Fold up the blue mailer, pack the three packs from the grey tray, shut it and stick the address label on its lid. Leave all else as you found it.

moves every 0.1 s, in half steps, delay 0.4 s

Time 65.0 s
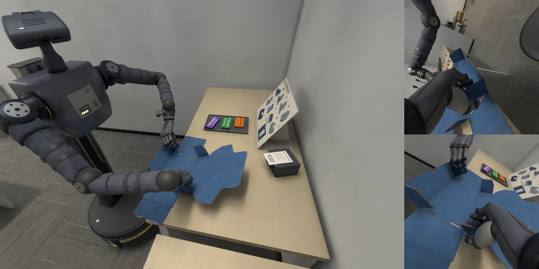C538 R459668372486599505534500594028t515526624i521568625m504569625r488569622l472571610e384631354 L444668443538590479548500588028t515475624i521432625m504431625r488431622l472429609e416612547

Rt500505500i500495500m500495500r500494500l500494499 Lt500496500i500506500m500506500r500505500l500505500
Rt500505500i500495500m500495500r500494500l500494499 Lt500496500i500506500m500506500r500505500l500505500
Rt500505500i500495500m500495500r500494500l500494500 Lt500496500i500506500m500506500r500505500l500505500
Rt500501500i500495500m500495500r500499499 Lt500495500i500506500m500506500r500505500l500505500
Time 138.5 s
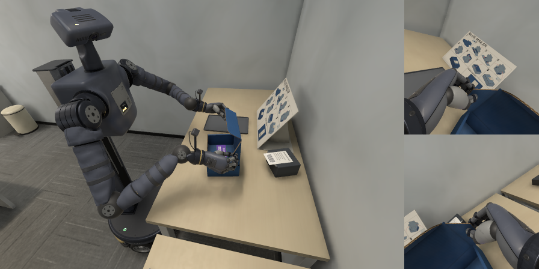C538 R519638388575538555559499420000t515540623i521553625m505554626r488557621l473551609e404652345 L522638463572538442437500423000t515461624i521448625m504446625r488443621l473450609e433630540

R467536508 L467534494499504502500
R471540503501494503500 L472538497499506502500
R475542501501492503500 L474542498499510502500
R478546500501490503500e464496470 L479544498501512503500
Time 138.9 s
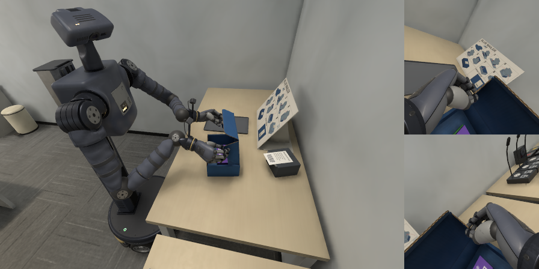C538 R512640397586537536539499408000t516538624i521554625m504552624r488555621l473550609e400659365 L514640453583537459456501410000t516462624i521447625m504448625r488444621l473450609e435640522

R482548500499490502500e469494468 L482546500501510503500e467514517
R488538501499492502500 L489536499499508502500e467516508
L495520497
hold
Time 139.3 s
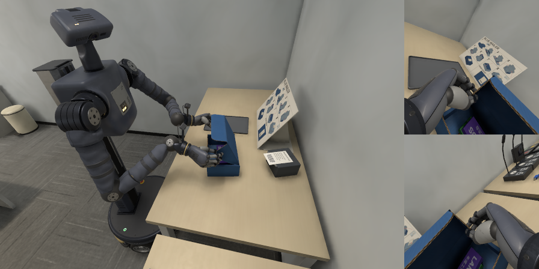C538 R505646397585537538541499409001t516538624i521554625m504553625r488555621l473550609e391660363 L507647453582537457454500411001t516462624i521446625m504448625r488444621l473450609e429643525

hold
Li499508497
Lt501494499i499504499m500502499
Lt500501500i500499500m500499500
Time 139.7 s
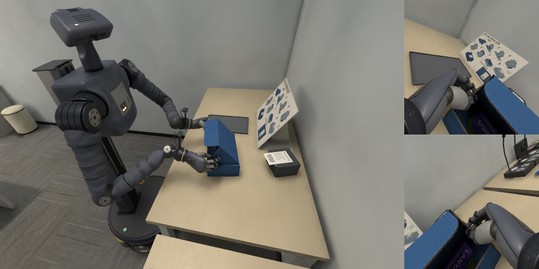C538 R502652397583536542545498411001t515538624i521555625m504553625r488555621l473550609e386659359 L504653454581536453450500413001t515462624i522445626m503447626r488444621l473450609e424645527

Lt500502500i500499500m500498500r500498500l500498500
Lt500503500i500498500m500497500r500496500
Lt500504500i500497500m500496500r500495500l500497500
Lt500508500i500490500m500489500r500491500l499487500
Lt500516500i500483499m500482500r500484501l500473500
Lt500522500i500477498m500480500r500479501l500470500
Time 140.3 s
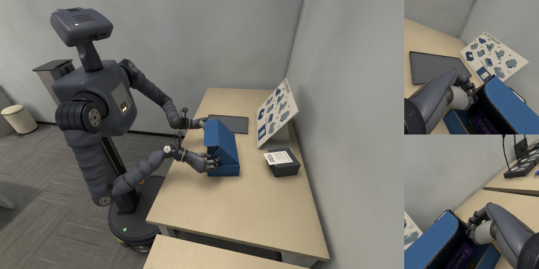C538 R502652397583536542545498411001t515538624i521555625m504553625r488555621l473550609e386659359 L504653453580537453450500414004t515464624i522443626m503446626r488443621l473450609e424645527

Rt502512496i499489497 Lt500526500i499473498m501479500r500475501l500476500
Lt500522500i499479500m501478500l500480497
R500506500500498504500i499491497 Lt501513500i500489501r500488499
hold
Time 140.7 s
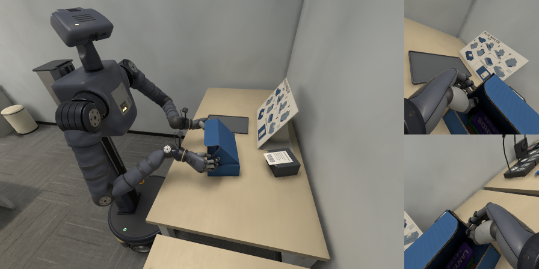C538 R502652397583536542545499411001t515538624i521555625m504553625r488555621l473550609e386659359 L504653453580537453449499414024t514472624i522433626m503434626r488433621l472436610e424645527

hold
R501506503 Lr500499500
Ri499490496m500497498
R499506502501498503500 L499498502
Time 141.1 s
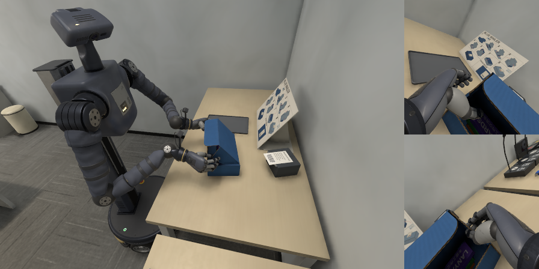C538 R502653397583536542545499411001t516538624i522554626m504553625r488555621l473550609e386659358 L504653453580537452449499414078t515500625i521405625m504408626r488408622l472406607e424645527

Rt501513496i499491497m500497499 L495498504
L490496506
L478490511
L465482520502502501500
L460470534509512505500
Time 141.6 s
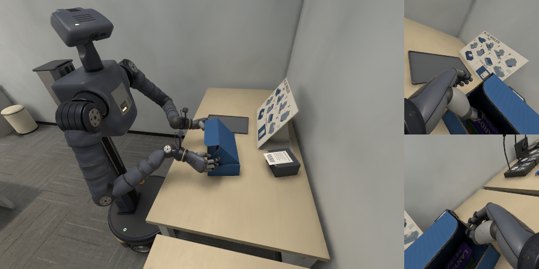C538 R502653397583537542546499411001t516538624i522554626m504553624r488555621l473550609e386659359 L504653453580537452449499414081t515501625i521405626m504406626r487405621l473404607e424645527

Ri498489496 L462458544521526511500e496444583
L468450544529536517500e505420597
R502506501 L476448544535544520500e505402597
L483446534537546521500e508396585
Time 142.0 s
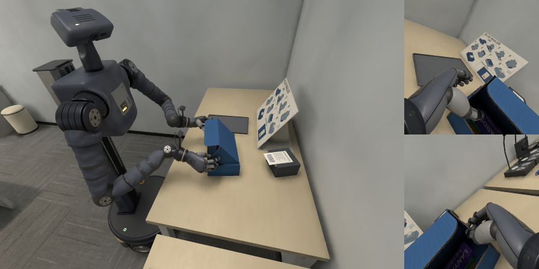C538 R502653397583536542546499411001t515538624i522554626m504553625r488555621l473550609e386659358 L499651456579538452448500414081t515501625i521405626m504406626r487405621l473404607e421645531

L490450520537546521500e516400562
L503456499537546521500
L514462482538548522500
L520466470538548522500
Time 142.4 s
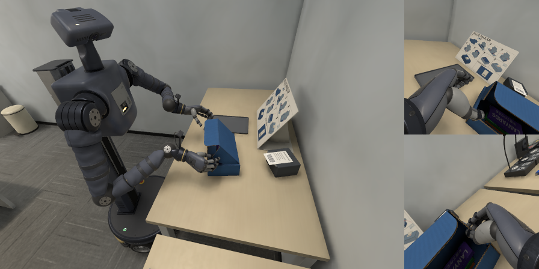C538 R502653397583536542546499411001t515538624i521554626m504553625r488555621l473550609e386659358 L491641465561557444428509431081t515501625i521405626m504406626r487405621l473404607e421629550

L524466463536546523500
L525468459537546524500
L524468458538546522500
L523472455537548521500
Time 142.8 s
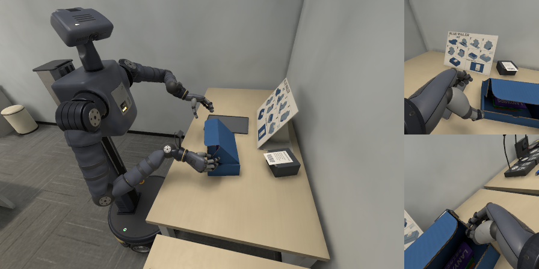C538 R502653397583536542546499411001t515538624i521554626m504553625r488555621l473550609e386659358 L490632466531580448408511463081t515501625i521405626m504406626r487405621l473404607e428610558

L525478450537548521500
L532492438535544520500
L537510422532540516500
L538526416527534514500e559476389
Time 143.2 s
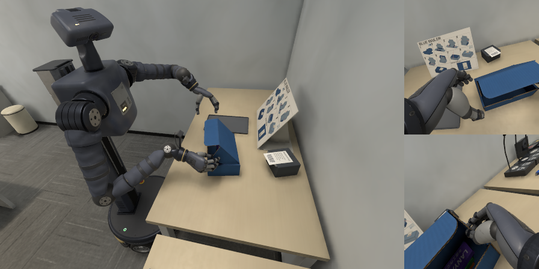C538 R502653397583536542546499411001t515538624i521554626m504553625r488555621l473550609e386659358 L494625458501594467400501500081t515501625i521405626m504406626r487405621l473404607e445600549

L537536418523528512500
L529538439516518508500
L516540468507510504500
L507538490
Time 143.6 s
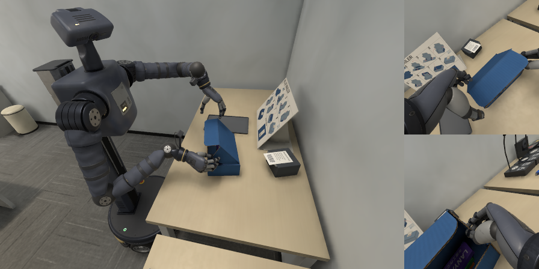C538 R502653397583537542546499411001t515538624i521554626m504553625r488555621l473550609e386659358 L500624446480598496407482531081t515501625i521405626m504406626r487405621l473404607e461593529

Rt503513495i499489495m500498499 L502536501
L499526502
L500512500
Lt499500500
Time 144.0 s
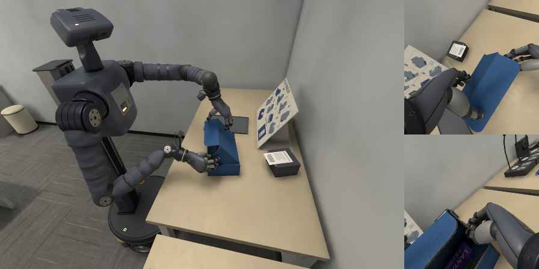C538 R502653397583536543546500411001t515537624i521554626m504552625r488555621l473550609e386659358 L506631433473595513414470542081t515501625i521405626m504406626r487405621l473404607e467591511

hold
Lt500498500r500503500l500503501
L500502500501500498500t500488501i500505501m500503500r500505500l500504502
L502502501499500497500t501475500i499512501m500506499
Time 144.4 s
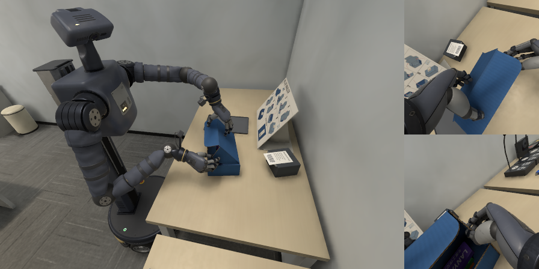C538 R502653397583537542546500411001t515537624i521554625m504552625r488555621l473550609e386659358 L506637432474596512414471542081t515502625i521405626m504406626r487405621l473404607e467594511

L499504502496500491500t502463497i499519500m500510499r500503500l500502501
R500502500 L496508503492500485500t501471497r500502500l500502501
L495514504490500479500t500481495i500517498m500510499r500507500l500506501
L495518504487500473500t499491497i501518497m500510499r500514500l500513501
L497520505487500473500t499497499i501516498m500508500r500514500l500513500
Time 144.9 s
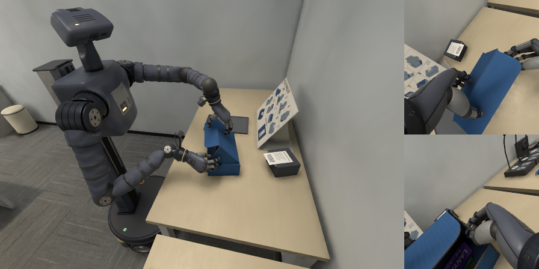C538 R502653397583537542546500411001t515537624i521554625m504552625r488555621l473550609e386659359 L506637432475596512414472542070t515493625i521408626m504408625r488409621l473408608e467594511

L496520507489500477500t499503501i501509500m500502501
L497518505490502479500t499504501i500504500
L499518506492502480500e484516528
L503518508491500482500t499499500
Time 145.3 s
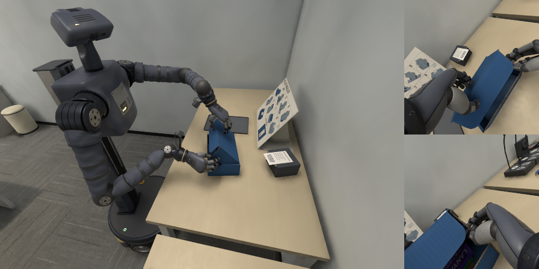C538 R502653397583537542546500411001t515537624i521554625m504552625r488555621l473550609e386659359 L506638433491599504410490543041t516475623i520417625m504421624r488417622l473416610e464598518

L504516509492500485500i500502500
L505516507494500486500t498498500
L507514508494500486500t498500500i500501500m500499500
L505510507495500488500t498502500
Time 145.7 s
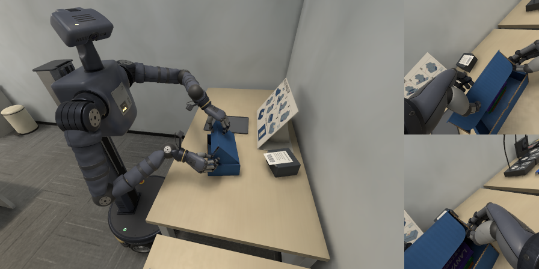C538 R502654397583537542546500411001t514537624i521554625m504552625r488555621l473550609e386659359 L506640433508600496411509544043t516480624i521421625m504423625r488426621l473424609e460602524

Li500500501
Lt498502500m500499500
L504506502
Lt498499500i500501499
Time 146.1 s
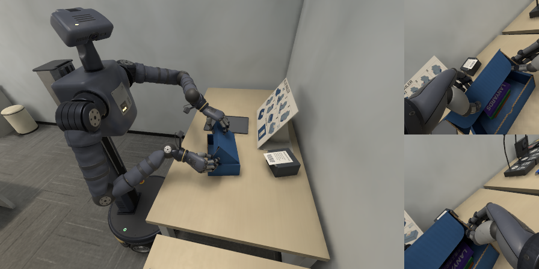C538 R502653397583537542546500411001t515537624i521554625m504552625r488555621l473550609e386659359 L508642434520598490412522543044t517481624i521421625m504423625r488426621l473424609e457606528

Ri499490496m500499500 Lt498495499i500502499m500501500
Rt501507498i500495498 Lt498492499
Rt500499500i500501500m500500499
Rt500498500i500502500m500502500r500502500l500502500 Li500503500
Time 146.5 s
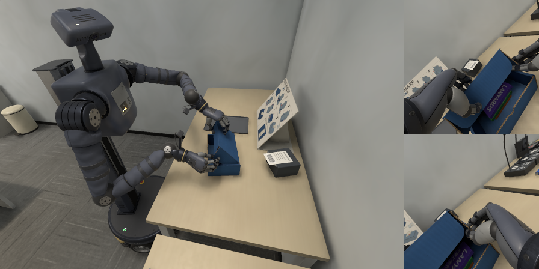C538 R502653397583537542546500411001t515537624i521554625m504552625r488555621l473550609e386659359 L508642434522597489413525543049t517484624i521420626m504422625r488426621l473424609e457607529

Rt500497500i500503500m500503500r500504500l500503500 Lt498496500
Rt500497500i500503500m500504500r500505500l500505500
Rt500493500i500508500m500510500r500507500l499510500 Lt499498500i500503500
Rt500496500r500506501l499513500 Lt499499500i500502500
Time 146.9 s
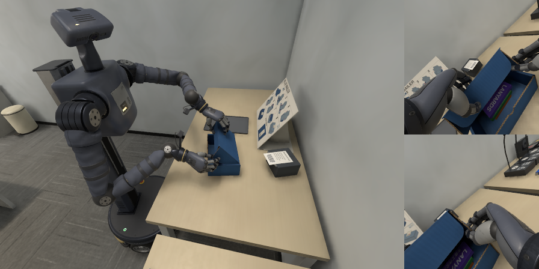C538 R502653397583537542546500411003t515536624i521555626m504553625r488555621l473550609e386659359 L508642434522597489413525543046t516482624i521420625m504422625r488426621l473424609e457607529

Rt500497500l500510500 Lt499500500m500499500
Ri500502500r500502501l500507500
Ri500501500r500501500 Lt499500500
R501500498 Lt499498500
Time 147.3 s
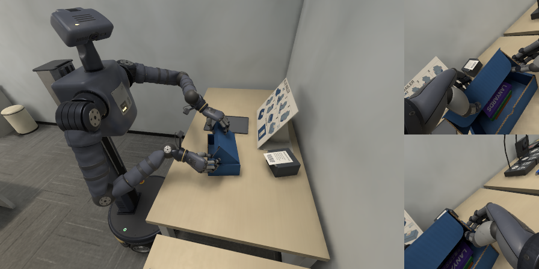C538 R502653397582537543546500411015t515530624i521561625m504560625r488562621l473558609e386659358 L508642434522597489413525543046t516482624i521420625m504422625r488426621l473424609e457607529

R499500497 Lt499495500i500503500m500501500
R497500496 Lt499494499
R496500498
R491502495m500501500 Lt499497500
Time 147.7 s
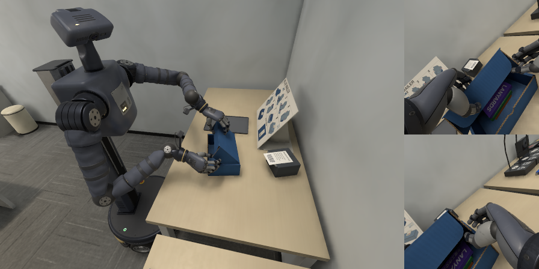C538 R502653397582537543546500411020t515529624i521564625m504564625r488565622l472567609e386659358 L508642434522597489413525543048t516483624i521419625m504422625r488426621l473424609e457607529

R481502493 L501504503t499498500
R469496482 L497508501501498494500t498499500i500502500
R456490468 L493512501501498489500t498500500m500499500
R453478447e455474443 L487522503500500482500
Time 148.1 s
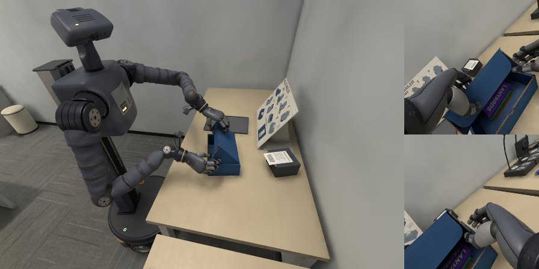C538 R501653397582537543546500411020t515529624i521565625m504564625r487565621l472567609e385658358 L508642434522597489413525543046t516482624i521419625m504423625r488426621l473424609e457607529

R460462424e461462422 L480532503501500471500t499500500
R471452416e471454416 L477540502502500465500t499497500
R480448420e480450420 L479540503500500464500t499495499i500503500m500501500
R490460445e489462443 L483542503499500463500t499494499i500504500
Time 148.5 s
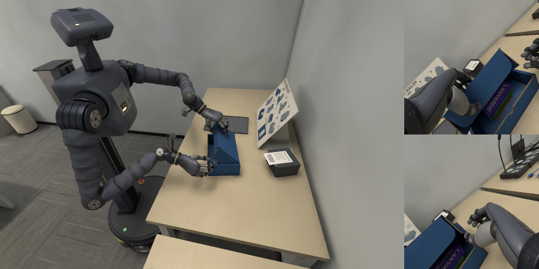C538 R493652391582538543546500411021t515529624i521565625m504565625r488565621l472567609e378657354 L507643434528595489414530542047t516483624i521419625m504422625r488426621l473424609e456609529

R497482479 L486544502500500464500t499493499i500506500m500502500r500501500l500501500
L490534502500500473500m500502500
L496520500t500496500
Lt499497500
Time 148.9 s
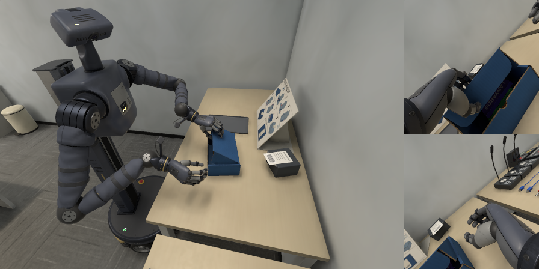C538 R487641374582537543546500411021t515529624i521565625m504565625r488565621l472567609e371647336 L503650434551585489425551542047t516482624i521419625m504422625r488426621l473424609e450618531

L502504501t499498500i500505500
R501500498 Lt499499500i500504500m500499500
Lt499500500
L501502503501500503500i500503500
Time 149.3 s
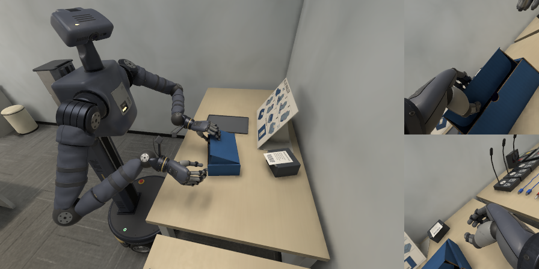C538 R487640373582537543546500411021t515529624i521565625m504565625r488565621l472567609e371645333 L501655434564576488433562542045t516481624i521419626m504423625r488427621l473425609e444626531

L500502504496500516500t500499500i500501500m500501500
L496500507490502529500t499500500i500499500m500499500r500499500l500499500e510474516
L495498509489502535500t499501500i500499500m500498500r500497500l500497500
L495500509493500539500t499502500i500498500m500498500r500496500l500496500
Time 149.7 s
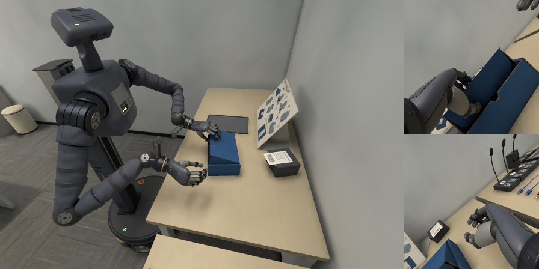C538 R487640373582537543546500411021t515529624i521565625m504565625r488565621l472567609e371645333 L501655434563576488433562542047t516483624i521419626m504423625r488427621l473425609e444626531

L495508506508500551500t499502500i500498500m500499500r500496500l500496500
L495516502522500558500r500497500l500497500
L496526495525500553500e548454464
L496528495519500541500i500501500e535468466
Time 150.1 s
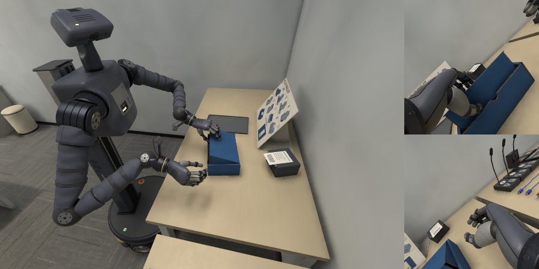C538 R487640373582537543546500411021t515529624i521565625m504565625r488565621l472567609e371645333 L499655435546587482422549539055t516486625i521415626m504418625r488425621l473423609e445622533

L496516498511500523500i500503500m500504500
L496506500i500504500
Lm500504500
Li500501500m500503499
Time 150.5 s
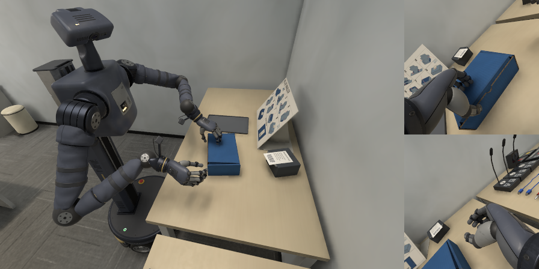C538 R487640372582537543546500411021t515529624i521565625m504565625r488565621l472567609e371645333 L497659436510599496410511542058t515488625i521414626m504416625r488422621l473419609e454613529

R511502505494498499500t500496500i500504500m500504500r500505500l500504500 L501492503499502502500t500495500i500504500m500506500r500505500l499505500
R553502525473492500500 L505446512501510503500t500488500i500511500m500512500r500512500l499512500
R594502544451484500500e618518506 L514408525505522503500i500511500m500511501r500512500l500512500
R612502553442480500500r500501500e633508507 L524426546511542505500t500489500i500513500m500512500r500511500l500511500
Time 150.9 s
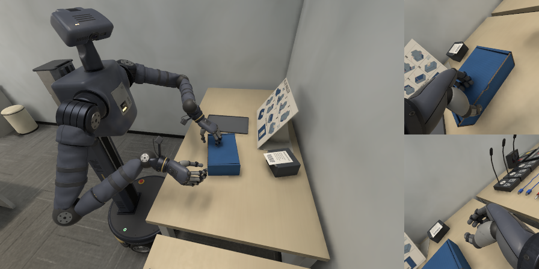C538 R487640373582537543546500411021t515529624i521565625m504565625r488565621l472567609e371645333 L496660436504600499410504543055t515488625i521417626m504418625r488421621l473419609e456611527

R612504553439480500500e627498515 L531458563514558507500t500495500i500507500m500501500r500502500l500502500
R610502554439480500500e621490522 L533474571514564507500t500491498i500506499m500503499r500502500l500503500
R610502554440480499500e615482525 L533484571514566507500t499497500i500505500m500505500r500502500
R611508552440480499500e610476531 L534498569513566509500t500495499i500504499m500502500
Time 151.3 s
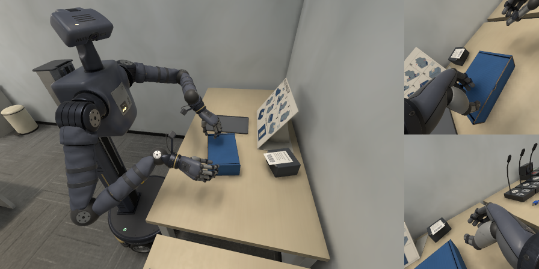C538 R501641379579547539553478418028t514525624i521568625m504569625r487570621l472571609e384648334 L498648440502600502416501554033t515477625i521428626m504430626r488433622l472431609e457604530

R611516552442480500500e603472537 L532508561513560509500t501484495i500510497m500504498
R606528552444480500500e593470543 L516508535509536505500t500496499i500503499m500502499
R602540552445482499500e584470552 L503502511t501489497i500506499m500505499
R598550550445482499500 Lt499508503i500496502m500500501
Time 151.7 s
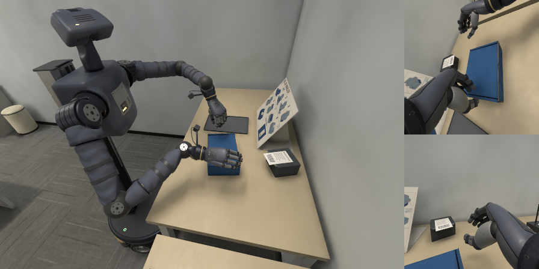C538 R525642390574562525563446445029t514525624i521568625m504569625r487570621l472571609e412646339 L506643456499599513450489586019t515470624i521436626m504436625r488437622l472435609e455593539

R586550544451484500500 Lt500498500i500501500m500500501
R550530525473490500500 Lt499509502i500496501m500498501
R516510508491496500500
R498502499
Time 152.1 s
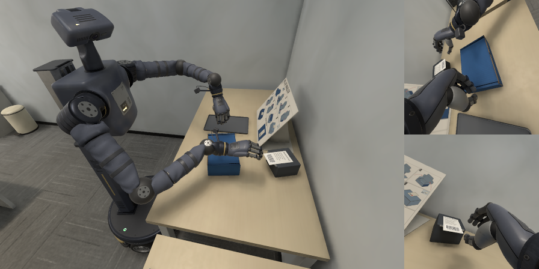C538 R549650400572569506569430482029t514525624i521569625m504569625r487570621l472571609e433639348 L509644462500598518471483594004t516460622i521443624m504439624r488438622l473435609e455592539

Lt500502501
hold
hold
R502502501 L500502500
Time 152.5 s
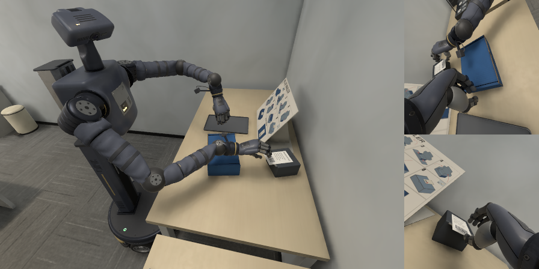C538 R558655405572569498569428499029t514525624i521569625m504569625r487570621l472571609e442636357 L509644462500598518471483594014t515467624i521439625m504438625r488438622l473435609e455592539

L500502500
R500500500
hold
hold
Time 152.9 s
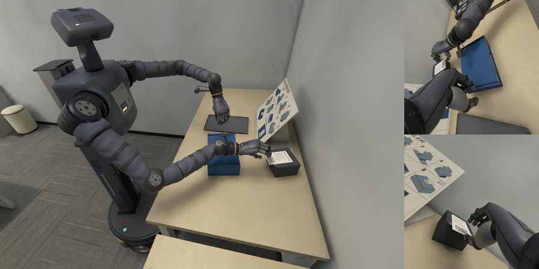C538 R558655405572569498569428499029t514525624i521569625m504569625r487570621l472571609e442636357 L509644462500598518471483594015t515468624i521439625m504438625r488438622l473435609e455592539

R513514500
R525524499
R527524500
R522520500
R518518500
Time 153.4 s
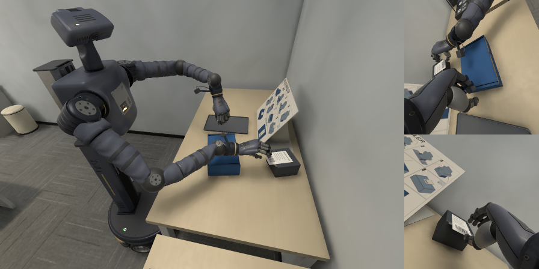C538 R559656405572569498569428499029t514525624i521569625m504569625r487570621l472571609e442636357 L509644462500598518471483594015t515468624i521439625m504438625r488438622l473435609e455592539

R516516499
hold
R503502499
hold
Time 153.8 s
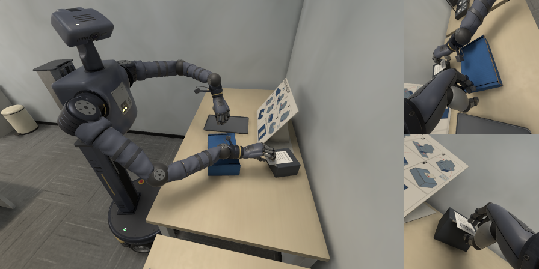C538 R564661405572569498569428499029t514525624i521569625m504569625r487570621l472571609e444635363 L509644462500598518471483594015t515468624i521439625m504438625r488438622l473435609e455592539

hold
hold
hold
hold
R497498501
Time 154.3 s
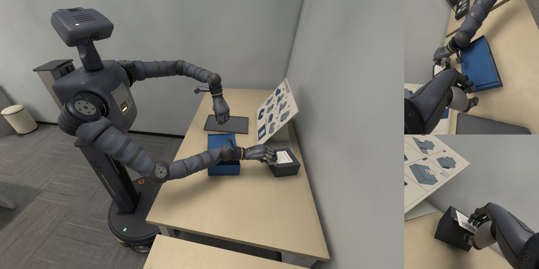C538 R566663404572569498569428499029t514525624i521569625m504569625r487570621l472571609e445635365 L509644462500598518471483594015t515468624i521439625m504438625r488438622l473435609e455592539

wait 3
Rt501504500i500495500m500496500r500495500l500495500
hold
Rt500504500i500495500m500496500r500495500l500495500
Rt500504500i500494500m500496500r500495500l500495500
Ri500495500m500496500r500495500l500495500
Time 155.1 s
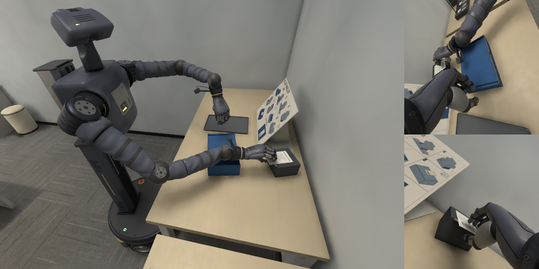C538 R566663405572569498569428499028t515525624i521568625m504569625r487569621l472571609e445635365 L509644462500598518471483594015t515468624i521439625m504438625r488438622l473435609e455592539

Rt500503500i500494499m500496500r500495500l500495500
Rt500503500i500494499m500496500r500495500l500495500
Rt500504500i500495500m500496500r500495500l500495500
Rt500504500i500501500m500496500r500495500l500495500
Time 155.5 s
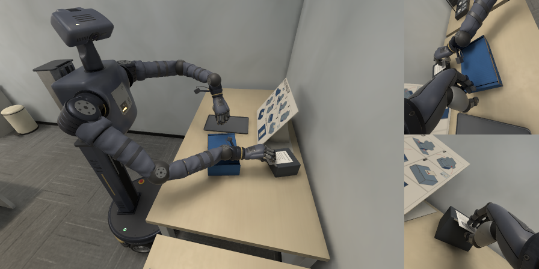C538 R566663405572569498569428499017t515530624i521561626m504563625r487562621l472564609e445635365 L509644462500598518471483594015t515468624i521439625m504438625r488438622l473435609e455592539

Rt500499500m500496500r500495500l500495500
Rt500501500i500498500m500501500r500496500
Rt500506498i499494499m500499499
Rt501509498
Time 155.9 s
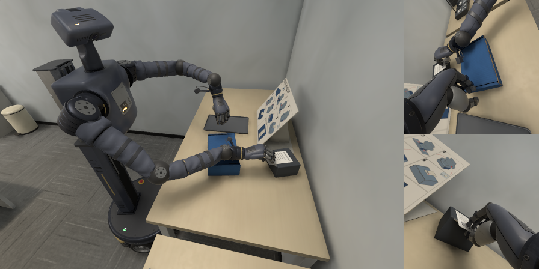C538 R566662405572569498569428499009t515533624i521556626m504558625r487556622l472558609e445635365 L509644462500598518471483594015t515468624i521439625m504438625r488438622l473435609e455592539

Rm500498500l500499500
R501494498m500499500r500498499
R503478499i500495498r501497499
R501458498t500506498i500494498m500498499r501496498l500499500e508486479
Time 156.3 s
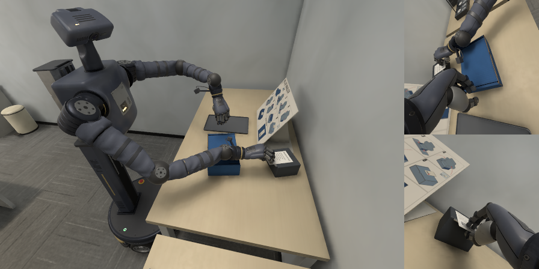C538 R566662405572569498569428499008t515534624i521556626m504557625r487553622l472554609e445635365 L509644462500598518471483594015t515468624i521439625m504438625r488438622l473435609e455592539

R496438500t500506498r500498499e508482471
R488426501t500506498i500496499e507480468
R484418501t501506498i500496499m500498500e507478468
R484418501t501507497i500495498e509476469
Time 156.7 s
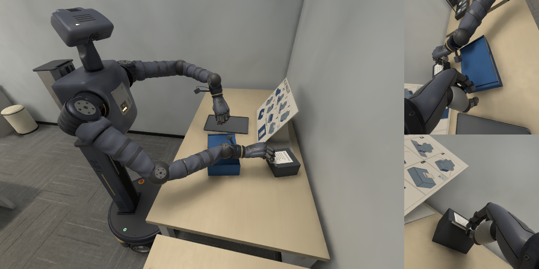C538 R566659405572569498569428499000t516539623i521553624m504556625r488552622l472553609e445634364 L509645462500598518471483594015t515468624i521439625m504438625r488438622l473435609e455592539

R486418502t501509497i499494498m500497499
R488436501i499493498l500499500
R494468499
Rt501509497
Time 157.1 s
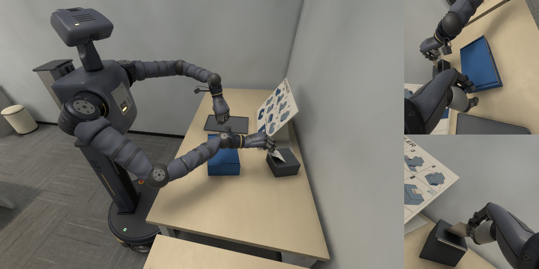C538 R563642405572569498569428499000t516541623i521552625m504555625r487550621l472552609e447630357 L509644462500598518471483594015t515468624i521439625m504438625r488438622l473435609e455592539

Rt501510497i500493497l500499500
hold
Rm501497499
R491500504
